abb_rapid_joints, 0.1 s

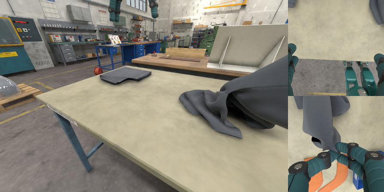R joints 96 54 -64 78 85 -91 44, 594 -196 288, 27 1 -96, 96 1 27, 0, tips 0 -4 141, 12 7 144, -12 8 145. L joints 97 65 -62 81 -81 106 -50, 512 273 324, 0 0 -100, 0 -100 0, 126, tips 0 75 145, 12 -74 147, -12 -74 147. Torso joints 484. Base. Head 30 30. Camera 187 45 265, 75 43 -50, 50 -87 0
T_ROB_R: MoveAbsJ [95.7,53.8,-64.2,78.2,85.5,-90.6,44.4], vmax, fine, tool0;
T_ROB_R: g_MoveTo 0.0;
T_ROB_R: Set_thumb [0.0,-3.8,141.4];
T_ROB_R: Set_index [11.5,6.7,144.1];
T_ROB_R: Set_middle [-11.5,8.0,144.7];
T_ROB_L: MoveAbsJ [96.8,64.5,-62.4,80.8,-80.5,106.1,-50.2], vmax, fine, tool0;
T_ROB_L: g_MoveTo 126.1;
T_ROB_L: Set_thumb [0.0,75.1,145.4];
T_ROB_L: Set_index [11.5,-74.0,146.6];
T_ROB_L: Set_middle [-11.5,-74.0,146.6];
Set_torso [483.9];
Set_base [0.0,0.0,0.0];
Set_head [29.9,29.9];

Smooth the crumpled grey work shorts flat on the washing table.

T_ROB_R: Set_thumb [0.0,16.0,129.1];
T_ROB_R: Set_index [11.5,-10.6,135.0];
T_ROB_R: Set_middle [-11.5,-11.8,134.6];
